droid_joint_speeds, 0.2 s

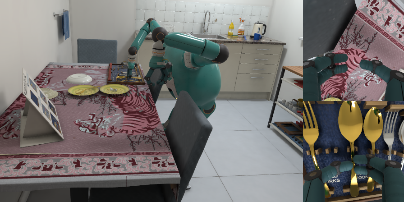R joints 61 119 -73 136 -107 51 -32, 299 -447 25, 6 -13 -99, -18 -98 12, 1, tips 0 -10 128, 12 8 130, -12 8 130. L joints 109 113 -69 99 -71 103 34, 401 498 289, 0 0 -100, 94 34 0, 21, tips 0 20 130, 12 -18 130, -12 -18 130. Torso joints 398. Base. Camera 805 1587 690, -31 -87 -38, -95 31 6

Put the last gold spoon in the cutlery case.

[-0.04, -0.04, -0.03, -0.02, -0.06, -0.04, 0.03, 1.00, 0.000, 0.000, 0.000, 0.000, 0.000, 0.000, 0.000, 0.000, 0.000, 0.00, 0.00, 0.00, 0.00, 0.00, 0.00, 0.00, 0.83, 0.000, 0.000, 0.000, 0.000, 0.000, 0.000, 0.000, 0.000, 0.000, 0.000, 0.000, 0.000, 0.00]
